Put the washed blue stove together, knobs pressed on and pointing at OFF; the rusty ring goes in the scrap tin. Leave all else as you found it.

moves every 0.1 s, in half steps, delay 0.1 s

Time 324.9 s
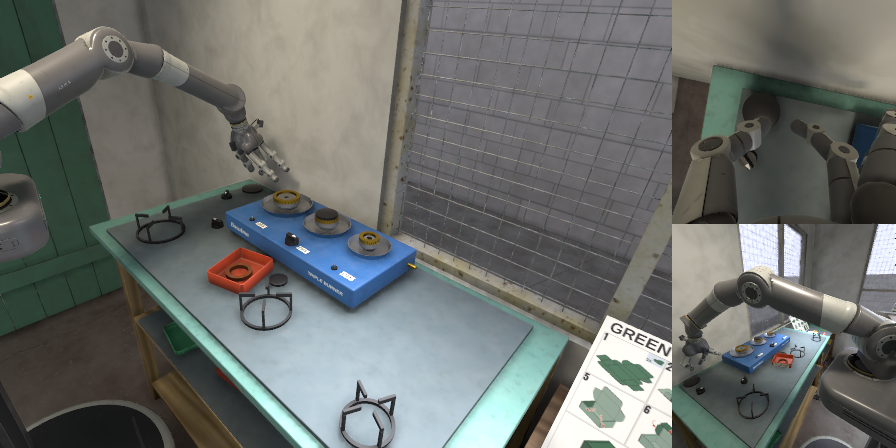C529 R436634595522594527581498442026t500470676i530624657m500519678r470624657e366530504

Rt500505500m500495500
R500500500t500505500m500495500
Rt500505500m500495500
Rt500505500m500495500
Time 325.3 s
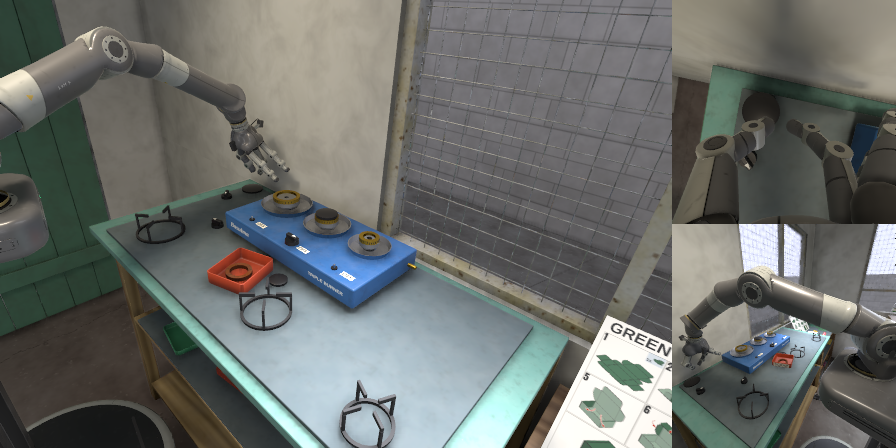C529 R436634595522594526581498442014t500475676i530624657m500513678r470625657e366530504

Rt500505500m500495500
Rt500505500
Rt500505500
R498502503500504500500t500497500m500513500
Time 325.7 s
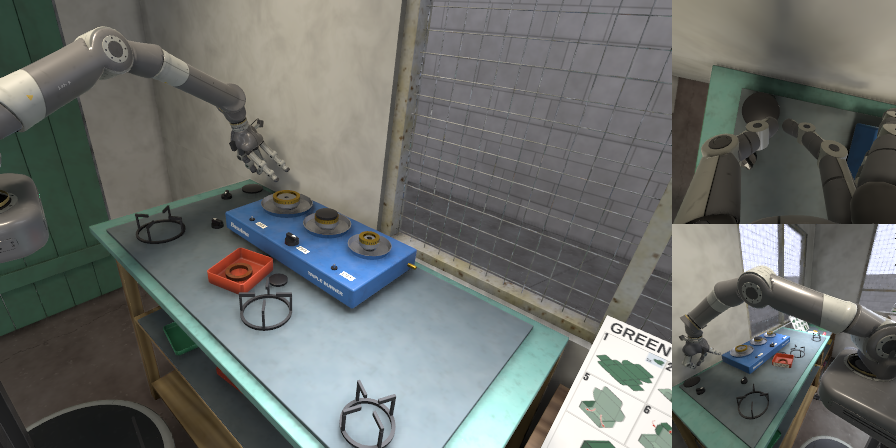C529 R436634595522594526581498442003t500481676i530624657m500507678r470625657e366530504

R493508510500510500500t500487500m500522500
R486516517500518500500t500478500m500529500
R480524525500526500500t500474500m500529500
R476530532500530500500t500480500
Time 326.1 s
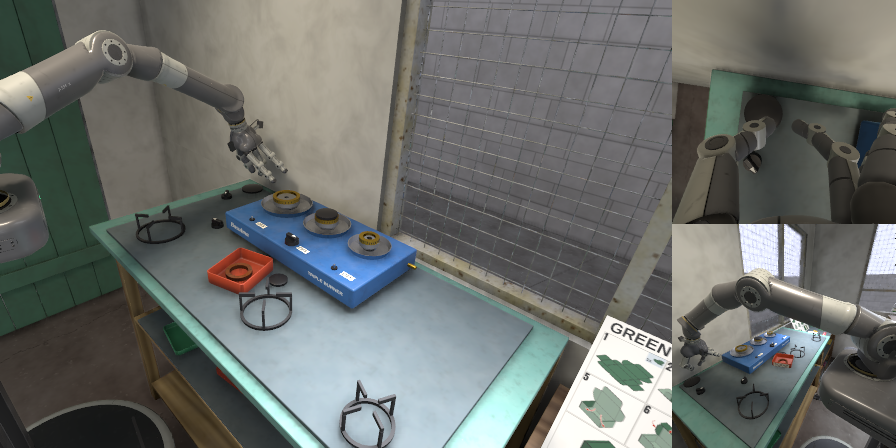C529 R435636597523594525577498436030t500473676i530624657m500525678r470625657e364534506

R476534532499532497500
R479534527501528498500
R485530519500518500500
R494520508500510500500
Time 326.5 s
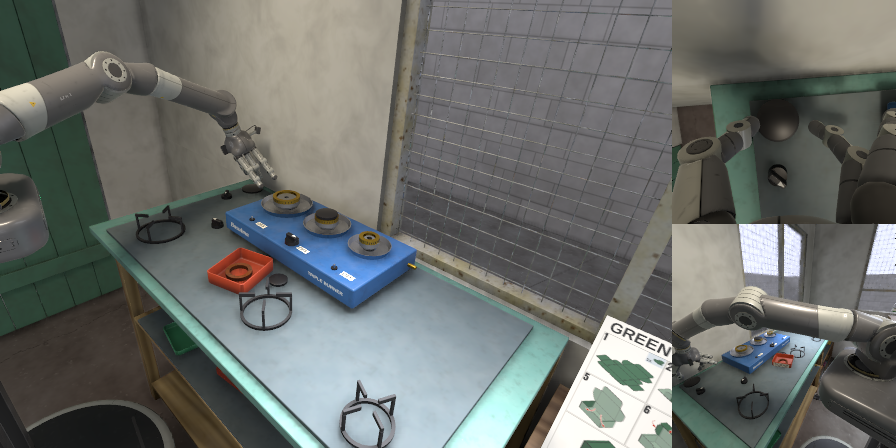C529 R429643603529594519560498420068t500454676i530625657m500545678r470625657e359547511

R498508503
hold
hold
hold
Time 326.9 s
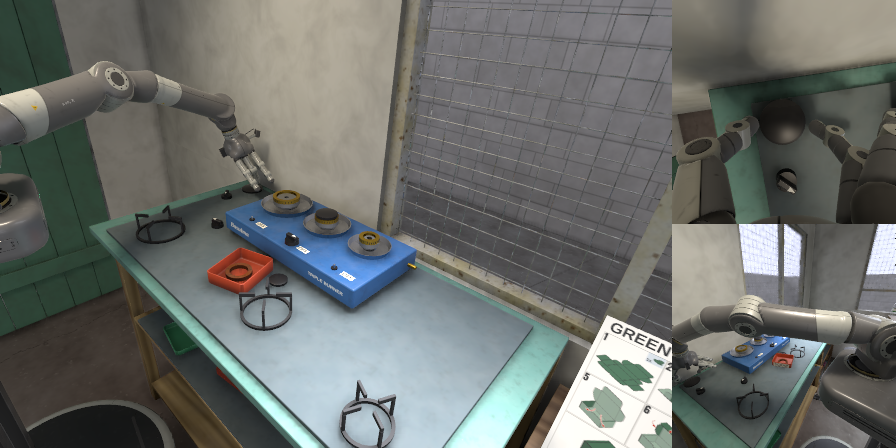C529 R429645604530594517556497417069t500453676i530625657m500545678r470625657e359551512

hold
R500512500
R499524497
R499530497
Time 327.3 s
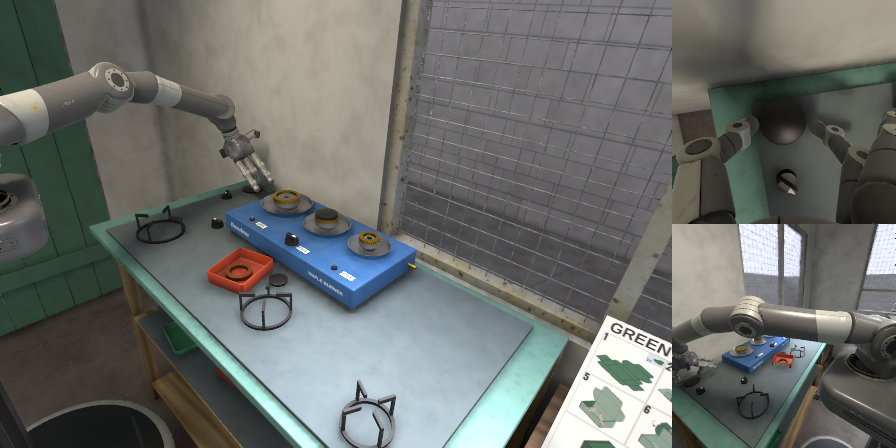C529 R428647604529594517556497417069t500453676i530625657m500545678r470625657e359552512

R500524500
R500516500
R500512500
hold
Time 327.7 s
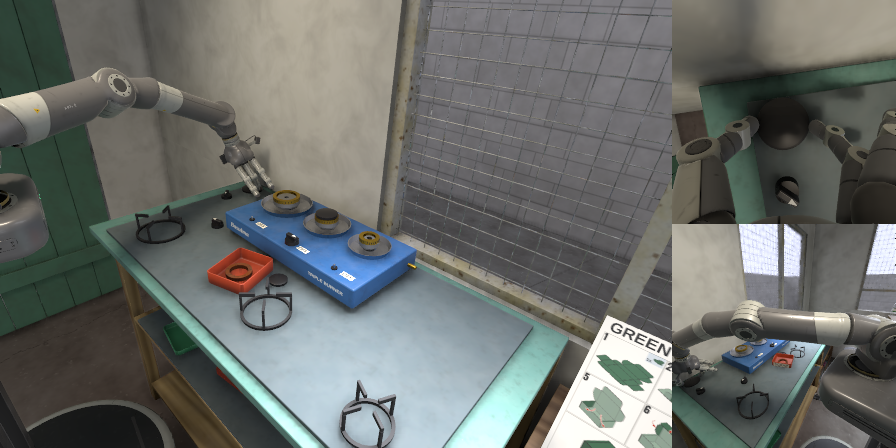C529 R428652604529594517556497417069t500453676i530625657m500545678r470625657e359555512

hold
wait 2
Rt500504500m500496500
Rt500505500m500495500
Rt500505500m500495500
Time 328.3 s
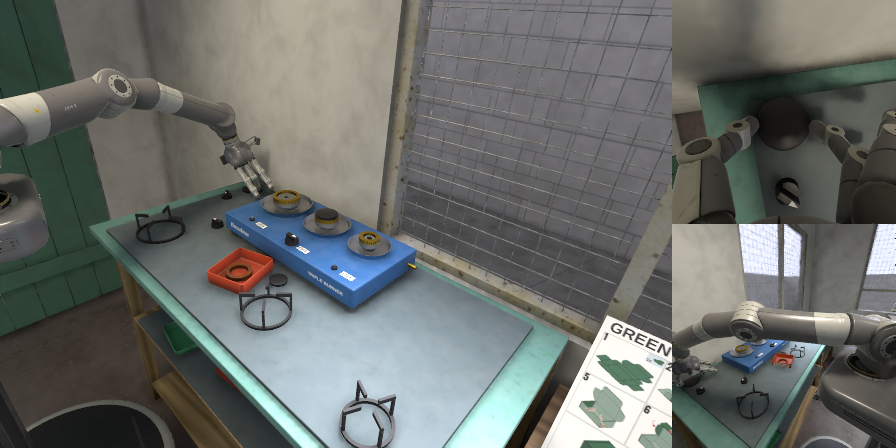C529 R428653604529594517556498417068t500453676i530625657m500545678r470625657e359555512

Rt500505500m500495500
Rt500505500m500495500
Rt500505500m500495500
Rt500506500m500499500
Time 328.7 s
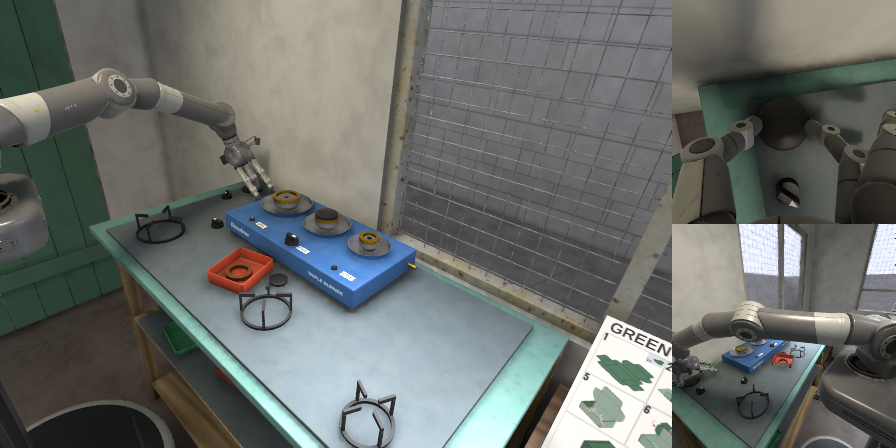C529 R428653604529594517556498417058t500458676i530625657m500539678r470625657e359555512

hold
Rt500506499
Rt500506499
hold
Rt500506500
hold
Rt500505500m500499499
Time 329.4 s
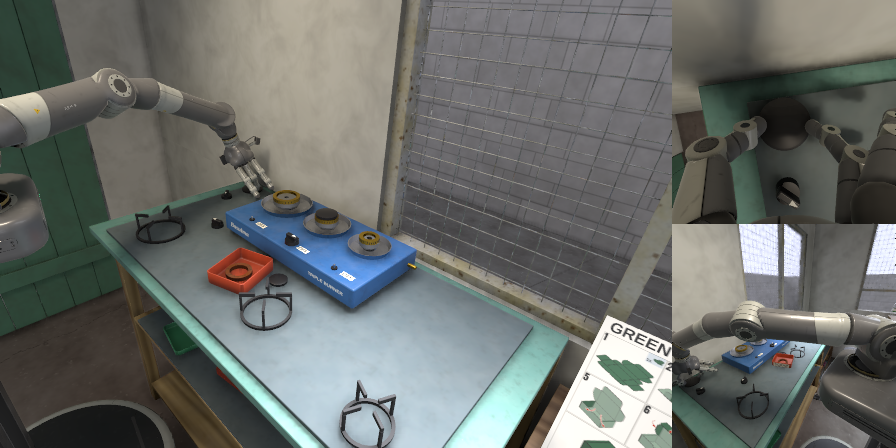C529 R428652604529594517556498417053t500464676i530625657m500540679r470625657e359555512

Rt500506499
Rt500506499
Rt500506500m500499500
Rm500499500
Rt500506500m500499500
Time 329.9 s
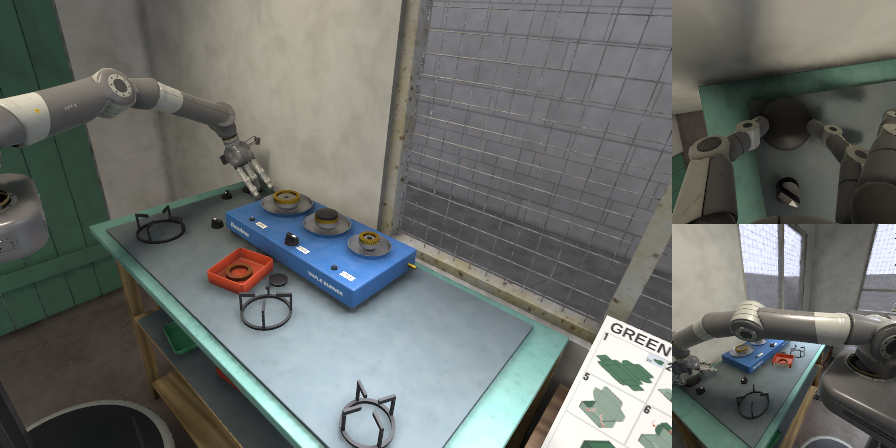C529 R428652604529594518556498417052t500467676i530625657m500543679r470625657e359555512

Rt500507499m500499499
Rt500507499
Rt500507499m500499499
Rm500499500
Rt500502499
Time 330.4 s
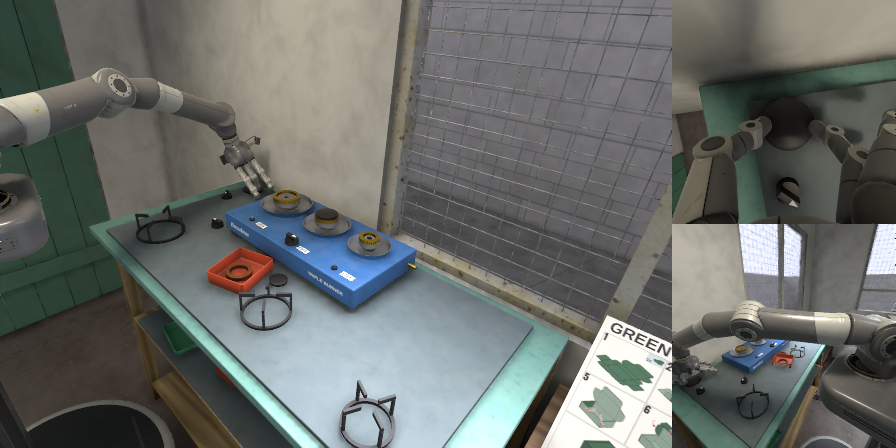C529 R428652604529594518556498417051t500471676i530625657m500545678r470625657e359555512

Rt500505498i500499501m500492499r500499501
Rt500509497i500495504m500485498r500495504
Rt500512496i500492506m500481496r500491508
Ri500493506
Ri500492506r500492506
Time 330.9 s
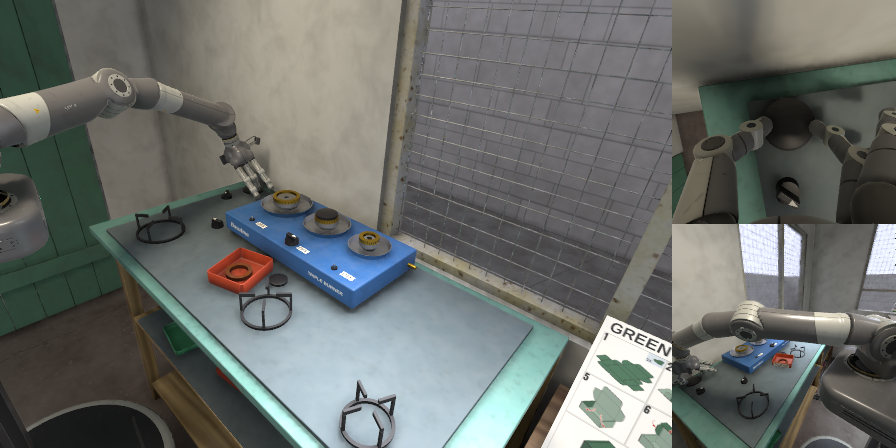C529 R428652604529594517556498417051t500472676i530620661m500546678r470620661e359555512

Ri500492506m500481497r500492506
Ri500492506r500492506
R500498500i500492505r500492505
R500488500i500492505r500496502
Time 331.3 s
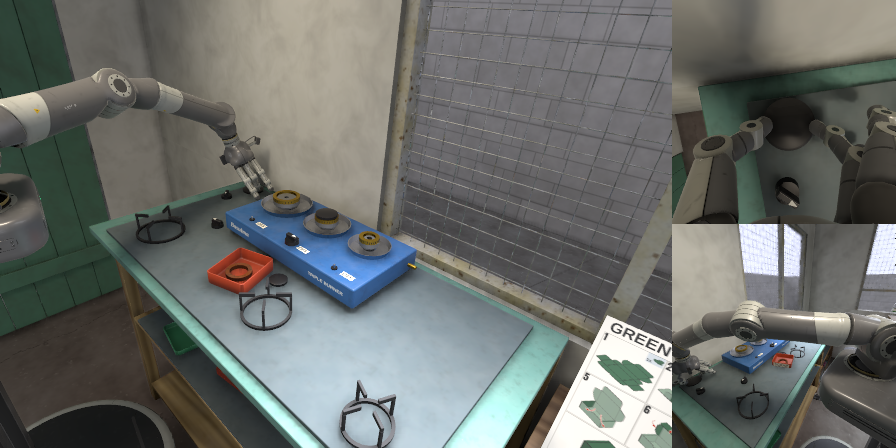C529 R428652604529594517556498417051t500472676i530611668m500546678r470611668e359555512

R501470498i500495503
R503440492i500495503r500496502
R510420482r500494503
R521414463
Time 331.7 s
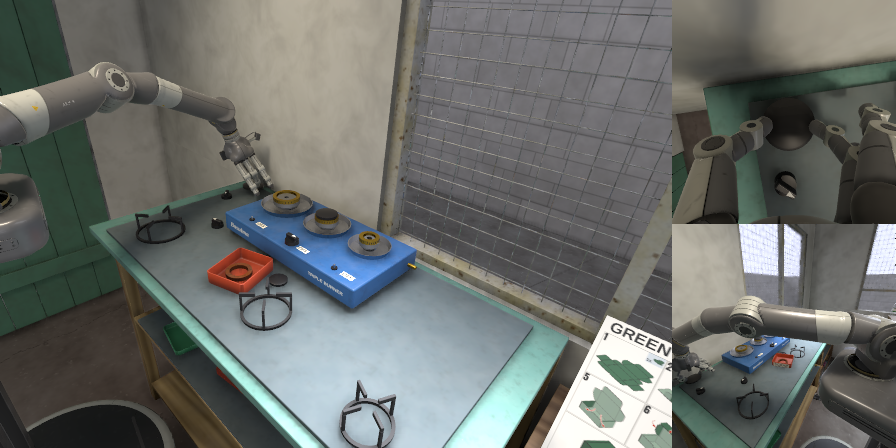C529 R429646603529594517556498417051t500472676i530604673m500546678r470606671e359550512

R533424445r500495503
R543442430r500495502
R547458421
R549470415
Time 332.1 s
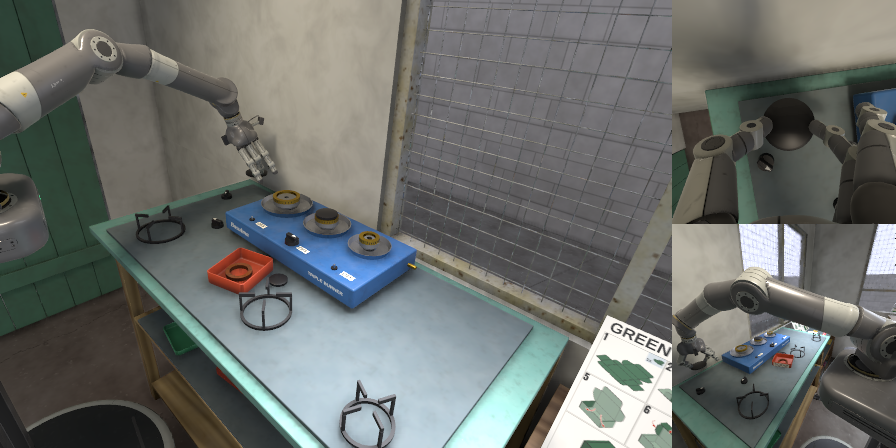C529 R436630592530594518556498417051t500472676i530601674m500546678r470599675e358531507

R550476413i500499500r500498501
R550480413
R553480413
R553478413i500497501
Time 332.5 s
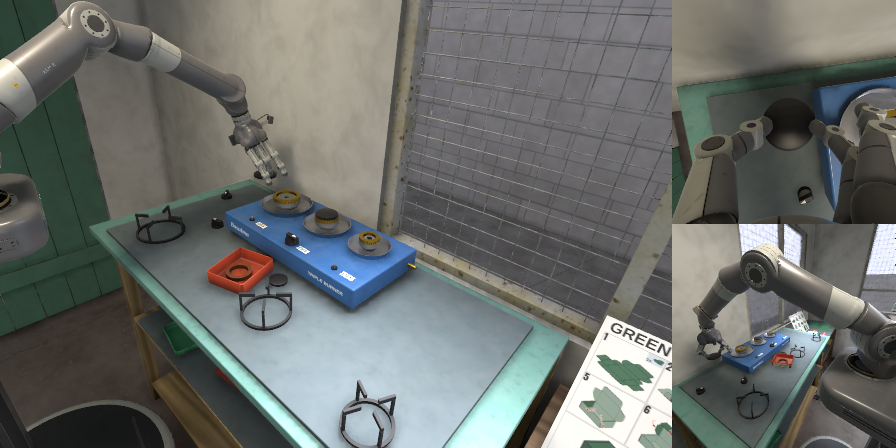C529 R447624573530594518556498417051t500472676i530600674m500546678r470595676e362517499

R552478414
R552480414i500496502
R552482414
R551484416
